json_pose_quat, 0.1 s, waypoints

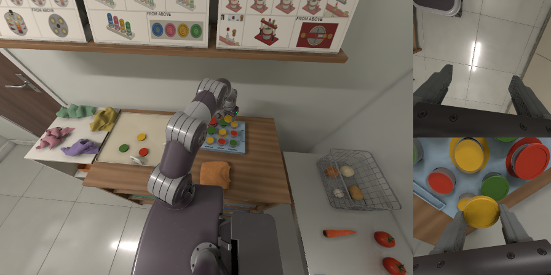R -155 -693 127, -12 -20 -97, 84 -54 0, 55. L 321 431 192, 0 0 -100, 0 100 0, 94. Base. Head -86 57. Camera -56 -71 844, 4 -54 -84, -100 -7 0
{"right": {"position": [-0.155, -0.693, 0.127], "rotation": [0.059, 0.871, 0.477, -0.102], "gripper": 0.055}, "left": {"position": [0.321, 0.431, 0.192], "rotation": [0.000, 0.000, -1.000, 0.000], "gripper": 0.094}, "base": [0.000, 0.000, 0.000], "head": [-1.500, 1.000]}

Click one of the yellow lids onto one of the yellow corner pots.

{"right": {"position": [-0.196, -0.691, 0.127], "rotation": [0.059, 0.891, 0.435, -0.111], "gripper": 0.044}, "left": {"position": [0.321, 0.432, 0.192]}, "head": [-1.484, 0.998]}
